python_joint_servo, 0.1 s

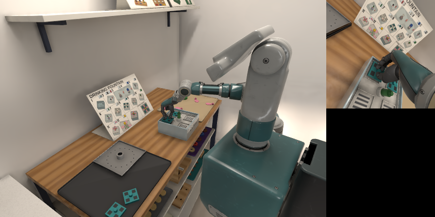R joints 82 68 -84 95 77 -53 16, 600 -312 985, 0 -1 -100, 97 25 0, 6, tips 14 35 124, 24 56 125, 6 58 125, -10 41 60, -21 40 55. Torso joints 705. Base. Camera -43 392 1565, 61 -63 -48, -73 -68 -3
arm.servo_j([1.439, 1.185, -1.469, 1.657, 1.340, -0.932, 0.277])
arm.gripper.move(0.006)
arm.move_thumb(0.014, 0.035, 0.124)
arm.move_index(0.024, 0.056, 0.125)
arm.move_middle(0.006, 0.058, 0.125)
arm.move_ring(-0.010, 0.041, 0.060)
arm.move_little(-0.021, 0.040, 0.055)
torso.move(0.705)
base.move(0.000, 0.000, 0.000)

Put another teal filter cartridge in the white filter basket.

arm.servo_j([1.440, 1.176, -1.474, 1.654, 1.313, -0.952, 0.324])
arm.gripper.move(0.000)
arm.move_thumb(0.014, 0.040, 0.123)
arm.move_index(0.023, 0.053, 0.125)
arm.move_middle(0.006, 0.056, 0.124)
